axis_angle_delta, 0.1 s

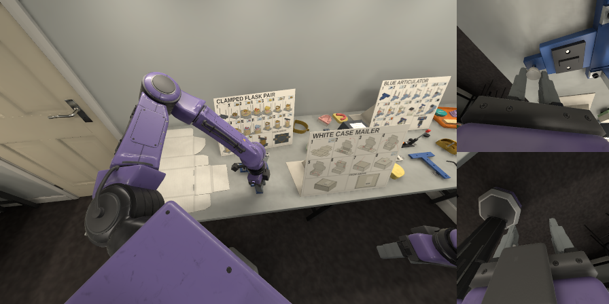R 411 -299 184, 0 0 -100, 47 -88 0, 63. L 435 106 52, 7 -31 -95, 98 21 0, 26. Base. Head 37 52. Camera 111 45 674, 50 37 -79, 60 -80 0

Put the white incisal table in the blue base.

right position: 0.0 0.0 0.0
left position: 0.0 0.0 -0.7; gripper: 0.0
base: 0.0 0.0 0.0
